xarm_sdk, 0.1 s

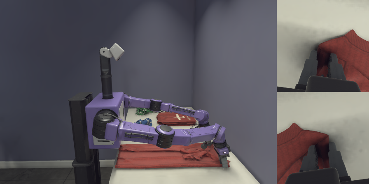R 712 -109 819, 24 5 -97, 1 -100 -5, 23. L 710 135 818, 24 -4 -97, -1 -100 4, 22. Base. Camera 265 -1053 1456, -3 98 -21, 100 2 -3
right.set_servo_cartesian([712.3, -109.2, 818.6, -177.2, -14.2, -0.2])
right.set_gripper_position(206)
left.set_servo_cartesian([710.3, 135.4, 818.5, 177.5, -14.1, -0.1])
left.set_gripper_position(200)
base.move(0.0, 0.0, 0.0)

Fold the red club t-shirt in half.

right.set_servo_cartesian([712.4, -104.8, 817.4, -177.4, -14.1, -0.1])
right.set_gripper_position(158)
left.set_servo_cartesian([710.5, 131.4, 817.3, 177.6, -14.0, -0.1])
left.set_gripper_position(163)
base.move(-0.1, 0.0, 0.0)
